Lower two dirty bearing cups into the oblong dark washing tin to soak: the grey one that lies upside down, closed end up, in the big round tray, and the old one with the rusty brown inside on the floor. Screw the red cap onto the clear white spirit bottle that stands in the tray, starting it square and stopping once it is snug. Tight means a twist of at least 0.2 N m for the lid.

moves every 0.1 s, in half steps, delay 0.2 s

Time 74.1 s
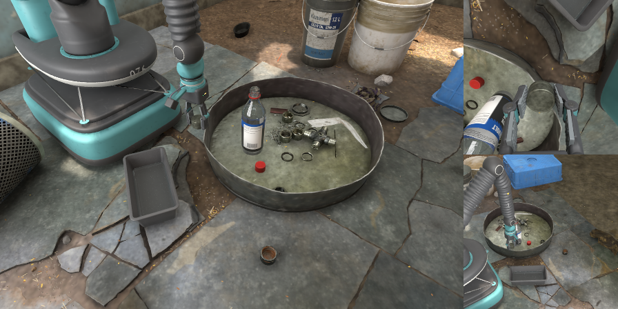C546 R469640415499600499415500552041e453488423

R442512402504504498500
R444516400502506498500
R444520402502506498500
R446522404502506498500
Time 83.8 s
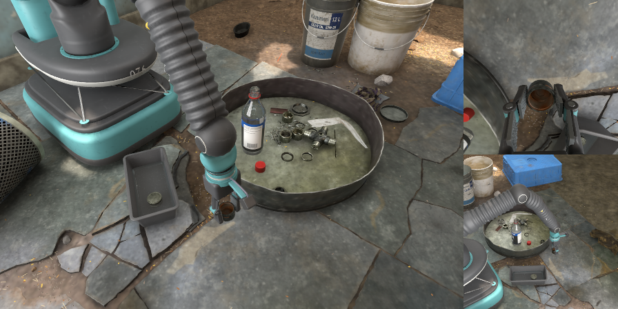C546 R489650348506600493425500434041e448516391

R408494562500474502500
R410494565500476504500
R410494563500476504500
R410492563502476506500
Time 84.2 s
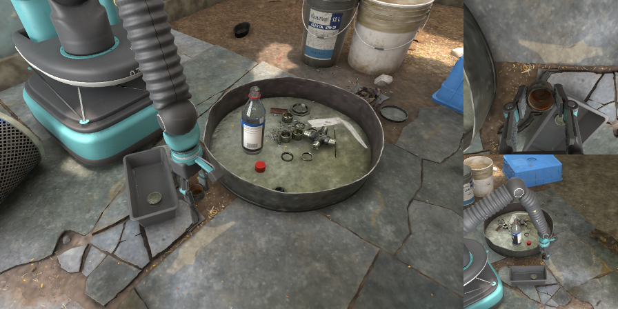C546 R471648359506600493437498422041e443507393

R408492560502474506500
R415492553502474504500
R419494547504476500500
R431504548504480498500
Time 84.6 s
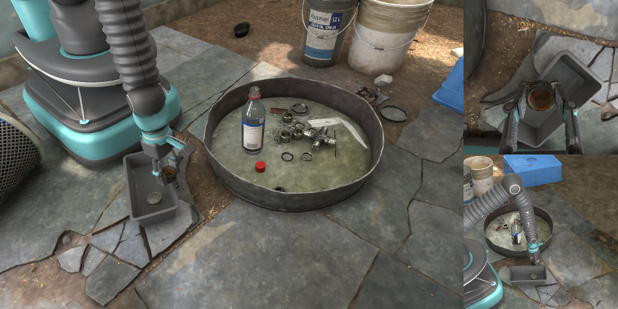C546 R452646373503600492451495413041e436498394

R456502531504486498500
R474490502504488498500
R478490497502492496500
R478502507504492494500
